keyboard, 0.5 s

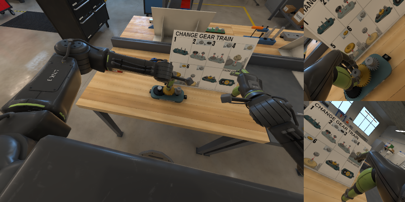R 354 390 318, 14 86 49, 24 -51 83, 96, tips 15 -12 123, 23 106 124, 6 106 125, -10 40 66, -21 39 60. L 98 490 399, 0 100 0, -40 0 -92, 19, tips 14 -30 124, 21 -64 126, 4 -62 125, -12 -59 122, -27 -60 109. Base. Head 12 58. Camera 568, 0 85 53, 100 0 0

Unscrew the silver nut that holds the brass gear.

L> d1 s1 q57 x15
